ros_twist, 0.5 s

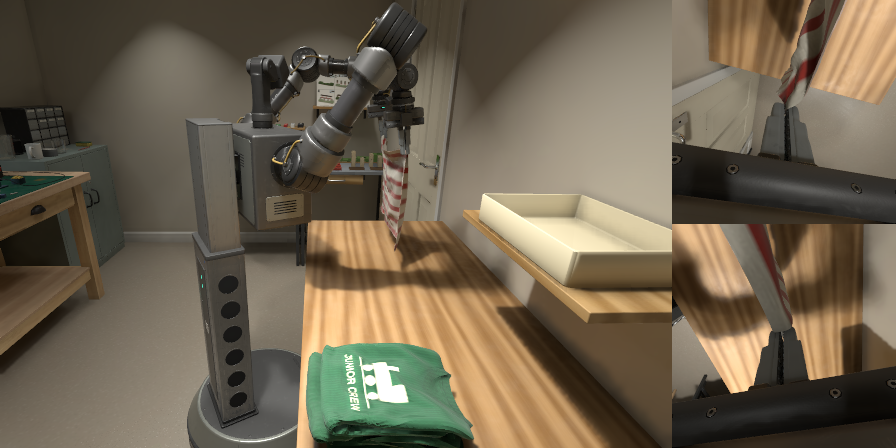R 409 -255 397, 12 -6 -99, 88 -46 13, 3. L 593 94 399, 13 -6 -99, -88 46 -14, 3. Base. Camera -348 -1126 566, 48 81 -34, 86 -50 2

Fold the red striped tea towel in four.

right_twist: {linear: {x: -0.024, y: -0.046, z: 0.001}, angular: {x: -0.01, y: -0.02, z: -0.01}}
right_gripper: {position: 0.004}
left_twist: {linear: {x: -0.004, y: -0.006, z: 0.001}, angular: {x: -0.01, y: 0.02, z: 0.00}}
left_gripper: {position: 0.000}
cmd_vel: {linear: {x: 0.000, y: 0.000}, angular: {z: 0.000}}
